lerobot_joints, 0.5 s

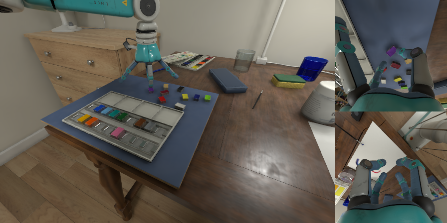R joints 71 77 -59 134 97 -90 -18, 336 -271 209, 1 1 -100, 0 100 1, 34, tips 0 -24 123, 24 0 123, 0 24 123, -24 0 123. L joints 60 52 -61 78 -104 83 77, 532 322 50, 0 0 -100, 76 65 0, 34, tips 0 24 123, 96 0 109, 0 -23 123, -95 0 110. Torso joints 420. Base. Head 29 37. Camera 153 42 266, 70 39 -60, 48 -88 0
{"right_j1.pos": 70.9, "right_j2.pos": 77.3, "right_j3.pos": -58.5, "right_j4.pos": 133.8, "right_j5.pos": 96.8, "right_j6.pos": -89.7, "right_j7.pos": -17.5, "right_grip.pos": 27, "right_thumb_x.pos": 0.0, "right_thumb_y.pos": -23.5, "right_thumb_z.pos": 123.3, "right_index_x.pos": 23.7, "right_index_y.pos": 0.0, "right_index_z.pos": 123.3, "right_middle_x.pos": 0.0, "right_middle_y.pos": 23.7, "right_middle_z.pos": 123.2, "right_ring_x.pos": -23.6, "right_ring_y.pos": 0.0, "right_ring_z.pos": 123.3, "left_j1.pos": 59.8, "left_j2.pos": 52.1, "left_j3.pos": -61.1, "left_j4.pos": 78.2, "left_j5.pos": -103.5, "left_j6.pos": 82.7, "left_j7.pos": 76.6, "left_grip.pos": 27, "left_thumb_x.pos": 0.0, "left_thumb_y.pos": 23.9, "left_thumb_z.pos": 123.0, "left_index_x.pos": 95.7, "left_index_y.pos": 0.0, "left_index_z.pos": 108.8, "left_middle_x.pos": 0.0, "left_middle_y.pos": -23.4, "left_middle_z.pos": 122.8, "left_ring_x.pos": -94.8, "left_ring_y.pos": 0.0, "left_ring_z.pos": 109.9, "t1.pos": 419.6, "forward.pos": 0.0, "left.pos": 0.0, "turn_left.pos": 0.0, "pan.pos": 29.0, "tilt.pos": 36.6}

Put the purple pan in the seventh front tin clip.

{"right_j1.pos": 70.9, "right_j2.pos": 77.3, "right_j3.pos": -58.5, "right_j4.pos": 133.8, "right_j5.pos": 96.8, "right_j6.pos": -89.7, "right_j7.pos": -17.5, "right_grip.pos": 27, "right_thumb_x.pos": 0.0, "right_thumb_y.pos": -23.7, "right_thumb_z.pos": 123.0, "right_index_x.pos": 24.0, "right_index_y.pos": 0.0, "right_index_z.pos": 123.5, "right_middle_x.pos": 0.0, "right_middle_y.pos": 24.0, "right_middle_z.pos": 123.5, "right_ring_x.pos": -24.0, "right_ring_y.pos": 0.0, "right_ring_z.pos": 123.5, "left_j1.pos": 57.9, "left_j2.pos": 50.0, "left_j3.pos": -62.1, "left_j4.pos": 75.5, "left_j5.pos": -105.1, "left_j6.pos": 79.9, "left_j7.pos": 76.5, "left_grip.pos": 20, "left_thumb_x.pos": 0.0, "left_thumb_y.pos": 18.2, "left_thumb_z.pos": 123.0, "left_index_x.pos": 95.1, "left_index_y.pos": 0.0, "left_index_z.pos": 109.5, "left_middle_x.pos": 0.0, "left_middle_y.pos": -19.4, "left_middle_z.pos": 122.8, "left_ring_x.pos": -96.9, "left_ring_y.pos": 0.0, "left_ring_z.pos": 107.8, "t1.pos": 419.5, "forward.pos": -0.2, "left.pos": 0.0, "turn_left.pos": 0.0, "pan.pos": 29.1, "tilt.pos": 36.5}
